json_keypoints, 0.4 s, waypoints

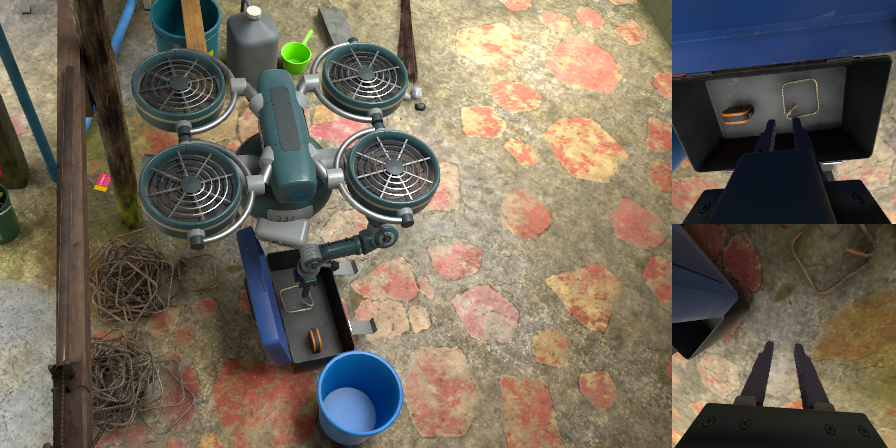R -139 -105 178, 10 24 -97, -66 -71 -24, 30. L 142 80 178, -1 0 -100, -100 -6 1, 24. Camera 1082 -290 2140, -50 22 -84, 20 97 14
{"right": {"points": [-150.3, -133.0, 294.1, -122.5, -87.1, 183.9, -155.2, -122.5, 172.1]}, "left": {"points": [142.8, 79.2, 297.8, 119.8, 78.3, 178.0, 163.3, 80.9, 177.5]}}

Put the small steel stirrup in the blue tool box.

{"right": {"points": [-150.6, -133.2, 293.8, -122.7, -87.3, 183.7, -155.3, -122.7, 171.8]}, "left": {"points": [142.7, 79.0, 299.5, 119.3, 78.2, 179.8, 162.8, 80.8, 179.2]}}
